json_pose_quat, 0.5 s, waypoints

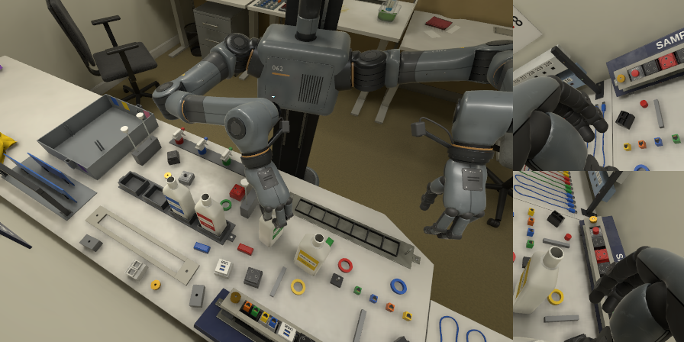R 589 32 261, -1 -2 -100, 74 67 -2, 38, tips 17 20 123, 26 74 124, 6 74 124, -13 40 66. L 548 357 312, 0 0 -100, -98 -19 0, 38, tips 17 -19 124, 26 -74 125, 6 -74 124, -13 -40 66. Base. Camera 883 72 794, -58 -17 -79, -27 96 0
{"right": {"position": [0.589, 0.032, 0.261], "rotation": [0.002, -0.406, -0.914, 0.009], "gripper": 0.038, "thumb": [0.017, 0.020, 0.123], "index": [0.026, 0.074, 0.124], "middle": [0.006, 0.074, 0.124], "ring": [-0.013, 0.040, 0.066]}, "left": {"position": [0.548, 0.357, 0.312], "rotation": [0.002, 0.771, -0.637, 0.000], "gripper": 0.038, "thumb": [0.017, -0.019, 0.124], "index": [0.026, -0.074, 0.125], "middle": [0.006, -0.074, 0.124], "ring": [-0.013, -0.040, 0.066]}, "base": [0.000, 0.000, 0.000]}

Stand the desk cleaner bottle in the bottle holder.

{"right": {"position": [0.605, 0.154, 0.240], "rotation": [-0.003, -0.388, -0.922, 0.005], "gripper": 0.037, "middle": [0.006, 0.075, 0.124]}, "left": {"rotation": [0.003, 0.771, -0.637, 0.000], "thumb": [0.016, -0.019, 0.124]}}
